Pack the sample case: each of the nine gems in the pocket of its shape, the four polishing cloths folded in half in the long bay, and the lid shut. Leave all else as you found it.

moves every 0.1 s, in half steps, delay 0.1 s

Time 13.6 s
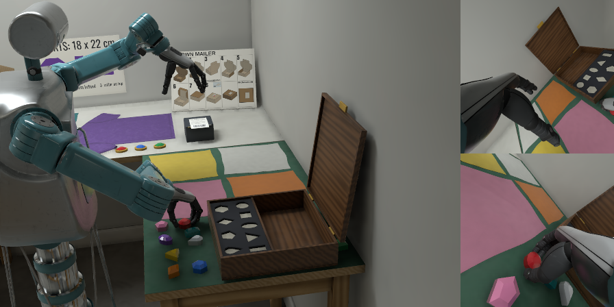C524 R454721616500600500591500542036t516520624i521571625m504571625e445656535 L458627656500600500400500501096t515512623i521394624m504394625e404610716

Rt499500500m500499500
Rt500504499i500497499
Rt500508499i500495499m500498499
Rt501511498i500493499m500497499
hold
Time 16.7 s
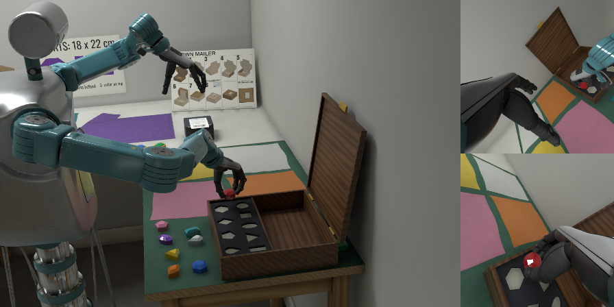C524 R492698618500600499580500560032t515522624i521569625m504569625e452636534 L458627656500600500400500501096t515512623i521394624m504394625e404610716

R526520502
R518522502500498498500
R512522501
R510518500
R508512500
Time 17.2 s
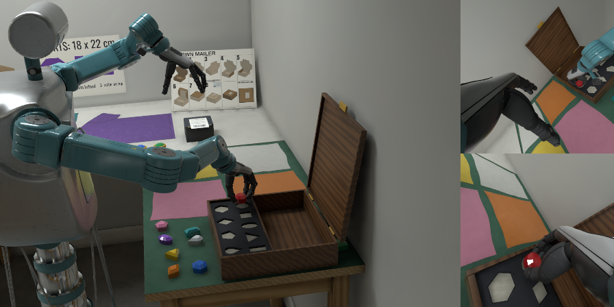C524 R499703619500600500579500562032t515522624i521569625m504569625e452639538 L458627656500600500400500501096t515512623i521394624m504394625e404610716

R504508501
R502504500
hold
hold
hold
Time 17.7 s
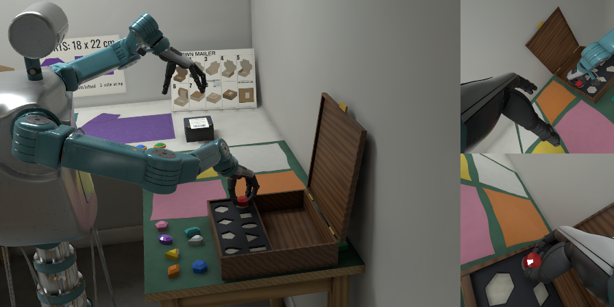C524 R500705619500600500579500562032t515522624i521569625m504569625e452640539 L458627656500600500400500501096t515512623i521394624m504394625e404610716

R498502500
R498504498
R498506498
hold
R500504500
R500506500
